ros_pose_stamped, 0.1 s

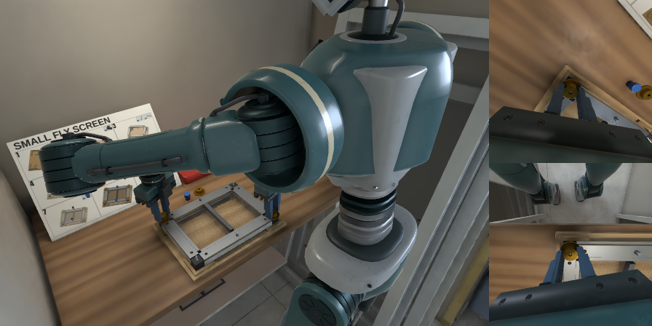R 233 5 877, 0 0 -100, -11 99 0, 26. L 458 231 876, -1 0 -100, 27 -96 0, 24. Base. Camera -208 524 1479, 61 -58 -54, -71 -71 -4
right_pose: {position: {x: 0.2331, y: 0.0048, z: 0.8770}, orientation: {x: -0.056, y: 0.998, z: 0.000, w: 0.001}}
right_gripper: {position: 0.0258}
left_pose: {position: {x: 0.4576, y: 0.2310, z: 0.8764}, orientation: {x: 0.991, y: 0.137, z: -0.004, w: 0.000}}
left_gripper: {position: 0.0243}
base: {forward: 0.0000, left: 0.0000, turn_left: 0.000}

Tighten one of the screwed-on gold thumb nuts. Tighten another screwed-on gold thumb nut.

right_pose: {position: {x: 0.2327, y: 0.0036, z: 0.8769}, orientation: {x: 0.054, y: 0.999, z: -0.001, w: 0.000}}
right_gripper: {position: 0.0155}
left_pose: {position: {x: 0.4574, y: 0.2309, z: 0.8764}, orientation: {x: 1.000, y: 0.030, z: -0.001, w: 0.000}}
left_gripper: {position: 0.0159}
